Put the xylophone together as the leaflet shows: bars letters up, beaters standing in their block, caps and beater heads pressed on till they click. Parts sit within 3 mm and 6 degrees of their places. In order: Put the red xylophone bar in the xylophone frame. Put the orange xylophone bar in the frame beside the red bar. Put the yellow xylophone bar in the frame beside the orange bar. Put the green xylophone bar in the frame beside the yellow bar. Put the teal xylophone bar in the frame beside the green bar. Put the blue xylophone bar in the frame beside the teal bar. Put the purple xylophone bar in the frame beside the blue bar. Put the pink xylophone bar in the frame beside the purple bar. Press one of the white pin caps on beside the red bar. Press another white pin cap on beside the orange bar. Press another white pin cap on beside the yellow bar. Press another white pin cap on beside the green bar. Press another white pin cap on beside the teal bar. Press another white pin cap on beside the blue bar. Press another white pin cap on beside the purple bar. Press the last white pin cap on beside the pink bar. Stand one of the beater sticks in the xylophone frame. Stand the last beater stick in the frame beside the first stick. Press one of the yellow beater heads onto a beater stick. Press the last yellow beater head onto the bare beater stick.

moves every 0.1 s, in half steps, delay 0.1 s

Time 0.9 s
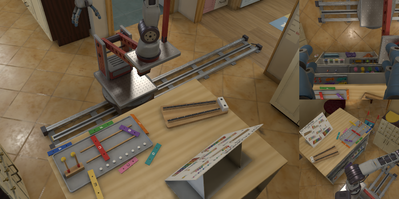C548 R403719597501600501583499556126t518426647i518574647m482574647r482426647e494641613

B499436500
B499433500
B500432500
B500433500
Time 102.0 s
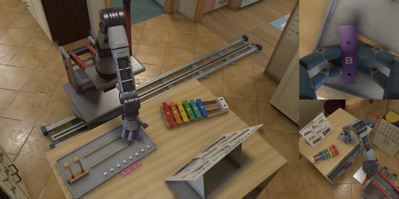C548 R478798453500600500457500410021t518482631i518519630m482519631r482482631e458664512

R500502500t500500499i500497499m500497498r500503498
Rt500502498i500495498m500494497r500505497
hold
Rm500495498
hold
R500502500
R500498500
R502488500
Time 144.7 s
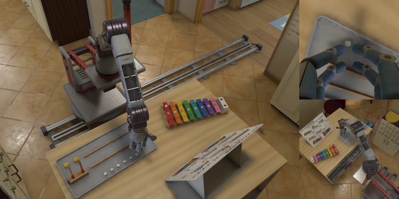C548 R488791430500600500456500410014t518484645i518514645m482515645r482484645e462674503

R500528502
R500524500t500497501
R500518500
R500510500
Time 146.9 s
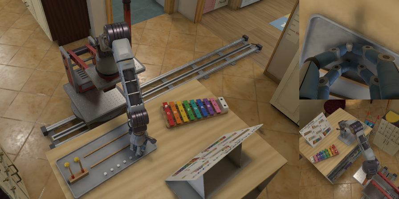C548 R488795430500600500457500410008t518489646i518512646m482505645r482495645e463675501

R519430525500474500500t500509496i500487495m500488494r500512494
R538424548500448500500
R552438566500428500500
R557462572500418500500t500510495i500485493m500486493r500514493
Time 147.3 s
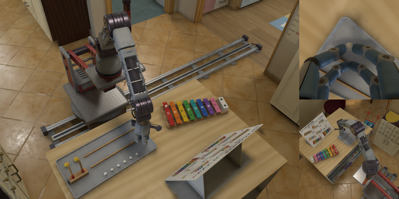C548 R495781440500600500490500400008t518489646i518513646m482505646r482495645e464666512

R556484574500414502500t500513494i500481491m500483491r500517491
R555492572500414502500t500515493i500478490m500480489r500520489
R553496568500416500500t500517492i500476488m500477487r500523487
R552498566502416500500t500519490i500473485m500474484r500526484
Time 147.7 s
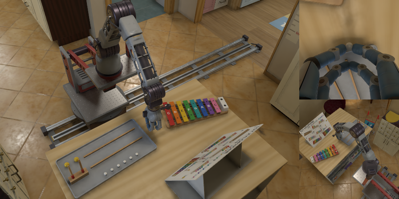C548 R507778455500600499552499415008t518489646i518512646m482505645r482495645e468661522

R551500568502416500500t500521489i500471483m500472482r500528482
R551500568500416500500
R555500570500416500500i500471484
R558502575502414500500
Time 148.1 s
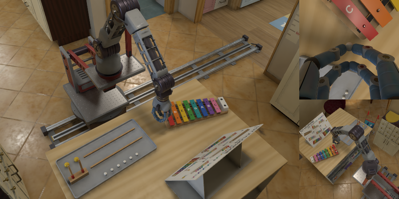C548 R519778470500600499593500463007t518489646i518512645m482505645r482495645e472658529

R560502579500418500500
R561502583500424500500
R558508575500442500500
R544518559502466500500
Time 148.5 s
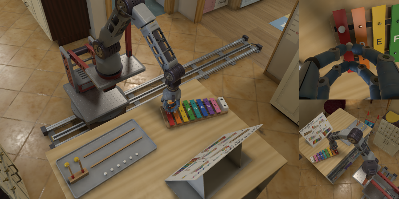C548 R533780489500600499598501520007t518489646i518512645m482505645r482495645e478657537

R527516536502484498500t500515493i500479490m500479488r500520489
R512508516t500509496i500488495m500488494r500512494
hold
R500500500500500500500
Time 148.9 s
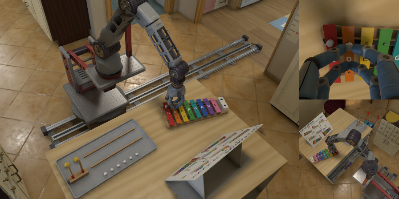C548 R535781492500600500597500524008t518489646i518513646m482506646r482495645e480657538

hold
hold
R499506496
R499512494
R501516496
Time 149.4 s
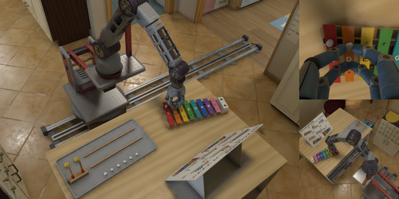C548 R535782492500600500597500524008t518489646i518513646m482506646r482495645e480658538

R500518500
R500518500
R500514500
R498508500
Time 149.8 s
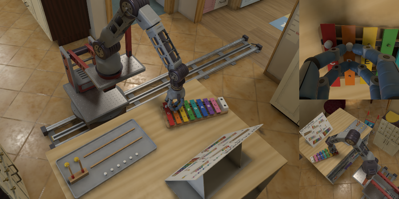C548 R535786491500600500597500524008t518489646i518513646m482506646r482495645e482659536

hold
R500500500
hold
Rt500510496i500485494m500486493r500514493
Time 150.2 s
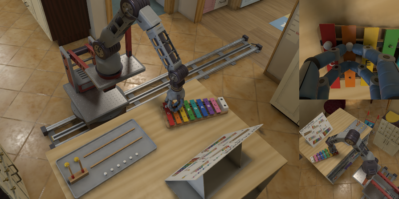C548 R535786491500600500597500524008t518489646i518513646m482506646r482495645e482659536

Rt500511495i500484493m500485492r500515492
R500502500
R500506500m500484492
R500508500
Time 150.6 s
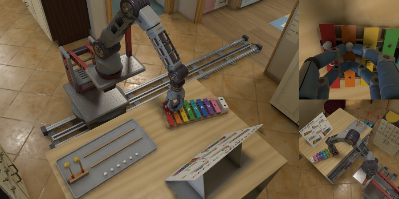C548 R535787491500600500597500524008t518489646i518513646m482505645r482495645e482660536

R500510500
R500512500t500514494i500480491m500481490r500519490
R500514500t500516492i500477489m500477487r500522487
R500516500t500519490i500473486m500474484r500526484
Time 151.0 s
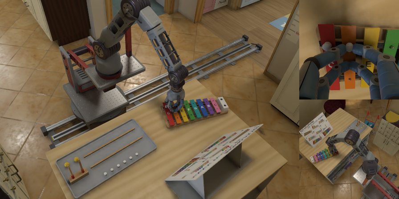C548 R535788491500600500597500524007t518489646i518513645m482505645r482495645e483660535

Rt500521489i500470484m500471482r500529482
Rt500523488i500467481m500468479r500532479
R500508500t500524487i500465479m500467477r500533477
R500504500
R500500500
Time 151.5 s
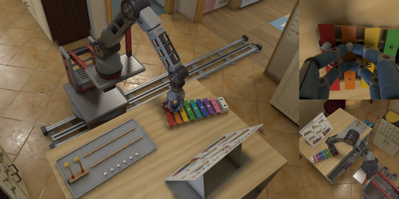C548 R535788491500600500597500524006t518491645i518512645m482505645r482495645e483660535

R500498502
R500498502
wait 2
Rt500512494i500481491m500482490r500518490
Rt500501500i500499500m500499500r500501500
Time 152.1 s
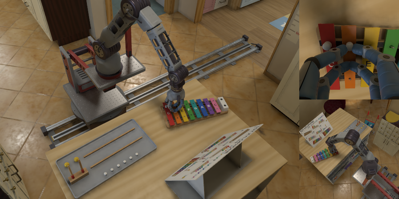C548 R535787491500600500597500524006t518491645i518512645m482505645r482495645e482660536

Rt500499500i500501500m500501500r500499500
hold
Rt500500499i500500499m500500499r500500499
Rt500500499m500500499r500500499
Rt500496500i500504500m500504500r500496500
Rt501491501i500509501m500511501r500488501
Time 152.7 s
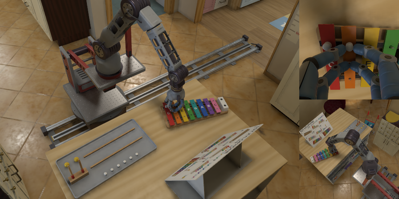C548 R535787491500600500597500524012t518487645i518515646m482508645r482493645e482660536

Rt501491501m500511501r500488501
Rt500495501i500504501m500509501r500491501
Rt500500501i500500501
Rt500501500i500498500
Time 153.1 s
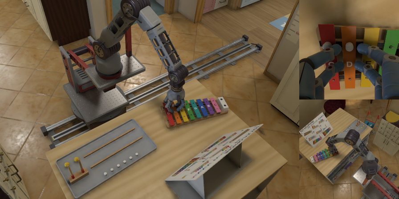C548 R535787491500600500597500524029t518479647i518523647m482519647r482481646e482660536

R491490491500502500500
R479470475500508500500
R460464452500526500500r500499500
R441478427500552500500
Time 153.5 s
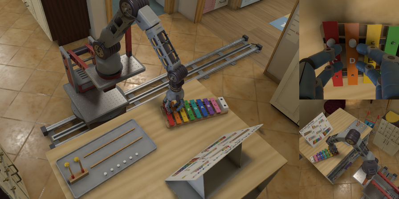C548 R530782486500600500599500515026t518480646i518521647m482520647r482480646e478658535

R431492414500572500500
R433498416500580500500
R436500423500584500500
R439500427500586500500
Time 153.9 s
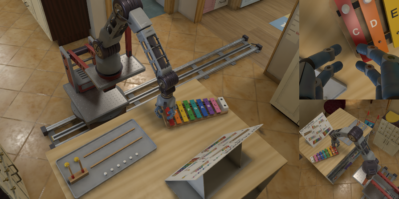C548 R516781468500600500591500458026t518480646i518521647m482520647r482479646e472659527

R441500429500586500500
R445500430500584500500
R445500432500584500500
R443500432500586500500
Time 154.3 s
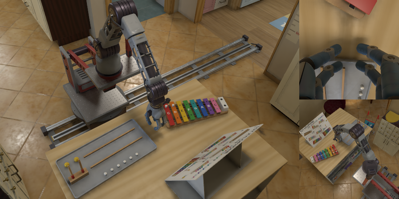C548 R504781453501600500547500412026t518480646i518521647m482520647r482479646e467662519

R441500427500586500500
R438502423500586500500
R434504420500582500500
R433508418500574500500
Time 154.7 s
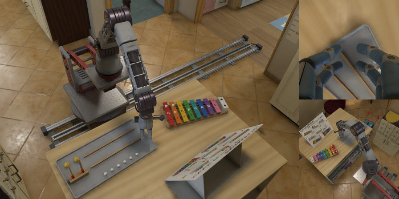C548 R492781438501600500492500400026t518480646i518521647m482520647r482479646e462667510

R439516427500558502500
R455522445500536502500
R474520466500516500500
R488510484
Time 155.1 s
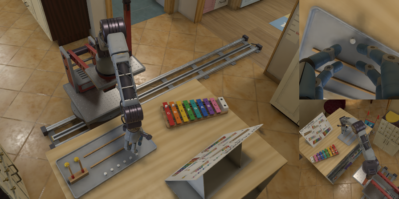C548 R480785424500600501456501410026t518480646i518521647m482520647r482479646e458674501

hold
hold
R503510505t500501500i500498500m500498500r500501500
R505520505t500502499i500496499m500496499r500503499
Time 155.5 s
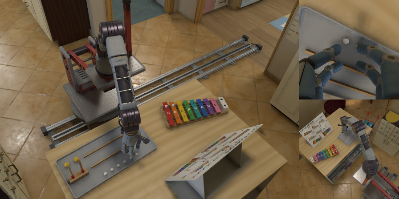C548 R480786424500600500456500410025t518480646i518521647m482520647r482480646e458674501

R505528505t500509498i500487496m500487496r500513496
R503528505t500501500i500499500m500499500r500502500
R501528504t500504499i500493498m500493498r500506498
R502526502t500497501i500505502m500506502r500495502
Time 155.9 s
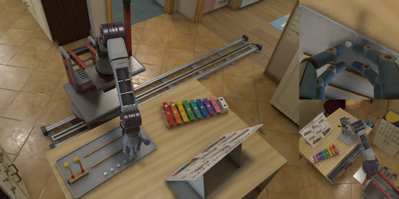C548 R481792425500600500456500410014t518484645i518514645m482513645r482486645e459676499

R500524500
R500520500
R500512500
hold
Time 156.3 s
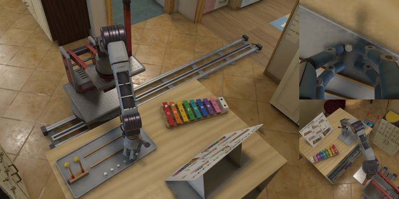C548 R481796425500600500456500410019t518483646i518517646m482517646r482483646e459678498

hold
Rt500502500i500497500m500497500r500503500
Rt500504500i500496500m500496500r500504500
Ri500495500
Rt500504500i500495500m500496500r500504500
Rt500504500i500495500m500496500r500504500
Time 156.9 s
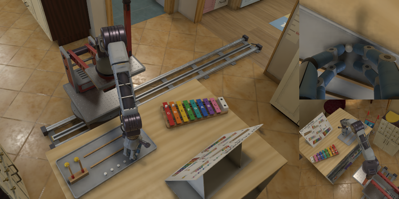C548 R481796425500600500456500410012t518486646i518514647m482514646r482486646e459678498

Rt500499500i500501500m500496500r500504500
R500502502500500500500i500501500m500496501r500504501
Rm500496501r500504501
Rm500495500r500505500
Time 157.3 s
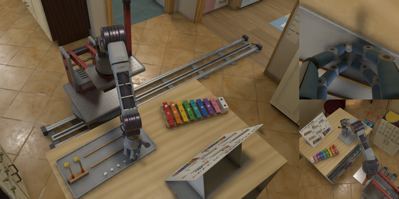C548 R481796425500600500456500410014t518485647i518515647m482510647r482490647e459678498

R500504500i500499499m500498499r500502499
Rt500509497i500486495m500487494r500512494
Rt500518492i500475488m500477487r500523487
Rt500522489i500469483m500471481r500529481
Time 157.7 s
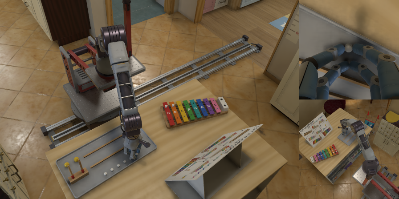C548 R481796425500600500456500410009t518487646i518512646m482506646r482494646e459678498

Ri500471484
R504482503500498500500m500472482r500528482
R509450509500492500500t500521489
R525426526500474500500
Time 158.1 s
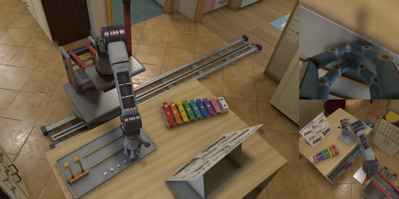C548 R481794425500600500458500409008t518487646i518511645m482505645r482495645e459675500

R546424551500452500500
R567440572500434502500
R577464583500422502500
R581484586500414500500
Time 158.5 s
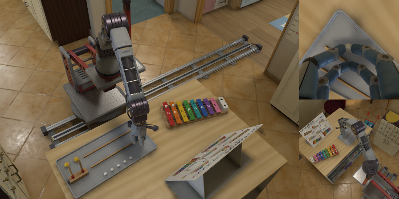C548 R493780437500600500496500400008t518488646i518511645m482505645r482495645e463665513

R577492583500412500500
R576498581502410500500
R574500579502410500500
R574500579500410500500
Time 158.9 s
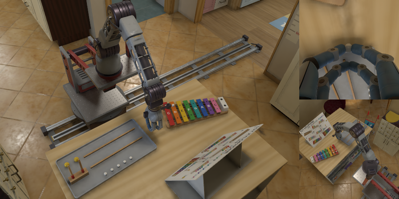C548 R509778455500600500559500419007t518488646i518511645m482505645r482495645e470661523

R576500579500410500500
R578502581500412500500
R579500586502414500500
R583500588502420500500
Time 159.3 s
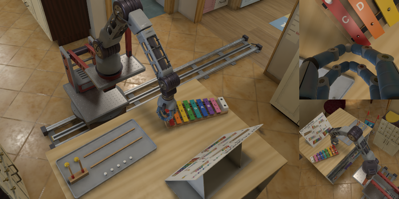C548 R526778473500600499596500474007t518488646i518511645m482505645r482495645e477659531

R583504588500428498500
R572510579500446498500
R552516560502470500500
R534516535502486500500
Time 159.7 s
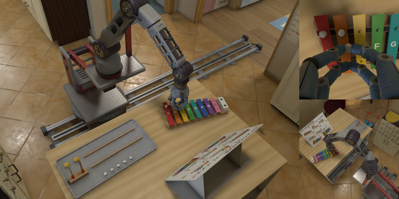C548 R542780491500600499598500521007t518488646i518511645m482505645r482495645e484660538

R514508514
hold
hold
hold
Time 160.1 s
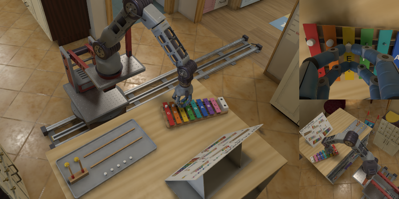C548 R545781494500600500597500524007t518488646i518511645m482505645r482495645e485660538

R500506500
R502512500
R502516500
R500518500
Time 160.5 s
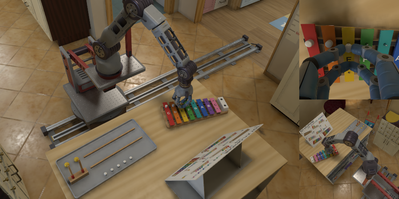C548 R545783494500600500597500524007t518488646i518511645m482505645r482495645e486661538

R500518500
R500516500
R500512500
R500512500
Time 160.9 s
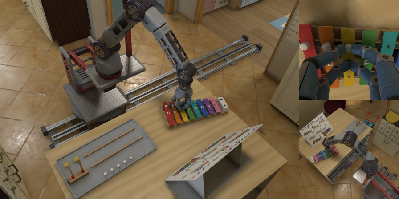C548 R545787494500600500597500524007t518488646i518511645m482505645r482495645e488663537

R500510500
R500510500
R500514500
R500516500
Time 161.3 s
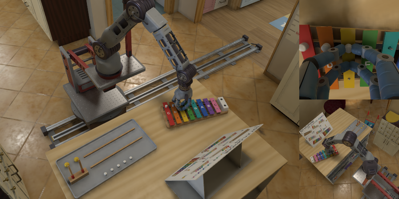C548 R545788494500600500597500524007t518488645i518511645m482505645r482495645e488663536

R500514500
hold
R500508500
R500502502
R500498502
R500498500
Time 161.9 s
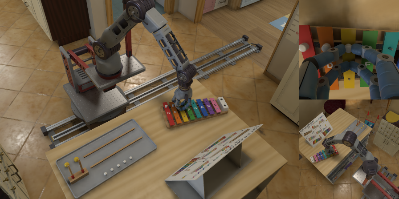C548 R545787494500600500597500524007t518488645i518511646m482505645r482495645e488663536

R500498500
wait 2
Rt500511496i500484493m500485493r500515493
Rt500499500i500499500m500499500r500501500
Ri500501500m500501500r500499500
hold
Rt500500499i500500499m500500499r500500499
Ri500501499m500500499r500500499
Rt500496500i500504500m500504500r500496500
Rt500492501i500508501m500511501r500489501
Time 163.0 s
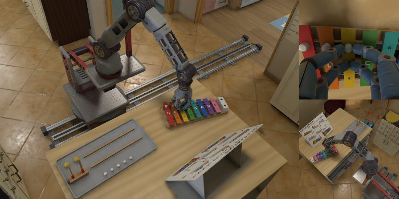C548 R545787494500600500597500524014t518484645i518514646m482508645r482492645e488663536

Ri500506501m500512501r500489501
Rt500497501r500491501
hold
Rt500502500m500502500
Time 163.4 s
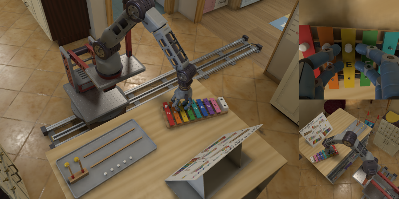C548 R545787494500600500597500524026t518478647i518520646m482519646r482480646e488663536

R491488491500502500500
R475470474500508500500
R452464449500524500500
R429478426500546500500
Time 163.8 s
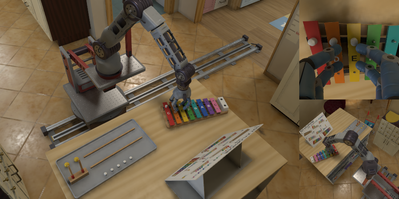C548 R540782488500600500599500516025t518480646i518520646m482520646r482480647e483660535

R415492412500566500500
R412498409500578500500
R415498410500586500500
R417500414500590502500
